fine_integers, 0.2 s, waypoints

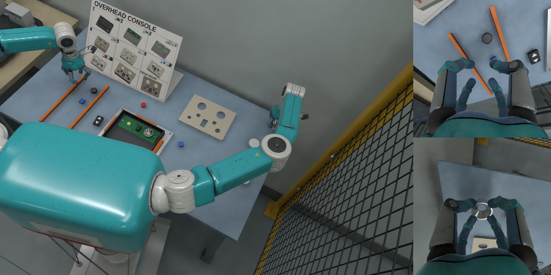R 525 -576 59, 1 0 -100, -64 77 0, 32, tips 0 -23 123, 22 0 122, 0 22 123, -23 0 122. L 484 256 108, -1 1 -100, 6 -100 -1, 40, tips 0 27 123, 26 0 123, 0 -27 123, -26 0 123. Base. Camera -267 -319 1166, 50 1 -86, 21 -97 12
52464,-57593,5886,-10670,29443,2,3157,0,-2284,12286,2218,0,12201,0,2214,12295,-2313,0,12191,48373,25559,10815,-31282,-954,153,3994,0,2662,12276,2619,0,12281,0,-2672,12312,-2634,0,12323,0,0,0

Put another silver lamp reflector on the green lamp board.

52476,-57573,5851,-10690,29453,31,1658,0,-1167,11827,895,0,11647,0,591,11620,-986,0,11643,48416,25535,10784,-31282,-953,158,3993,0,2670,12275,2630,0,12276,0,-2681,12307,-2644,0,12319,-18,0,-1
